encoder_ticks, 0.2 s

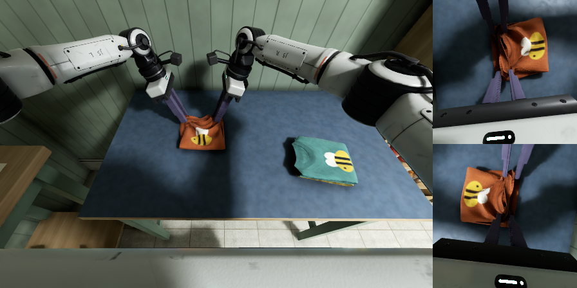R joints 84 7 -91 47 -76 77 -54, 583 -4 41, -7 32 -94, 100 3 -7, 20. L joints 87 25 -97 59 -69 74 -57, 580 120 40, -6 -33 -94, -100 -3 7, 20. Torso joints 320. Base. Head 0 54. Camera 143 0 479, 58 0 -81, 0 -100 0
3004,2133,1018,2579,1187,2922,1430,20,3042,2333,939,2724,1259,2891,1394,20,320,0,0,2048,2047,2667

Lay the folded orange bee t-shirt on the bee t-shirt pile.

3004,2142,1017,2597,1180,2906,1434,20,3043,2340,938,2740,1249,2875,1400,20,320,0,0,2048,2047,2667
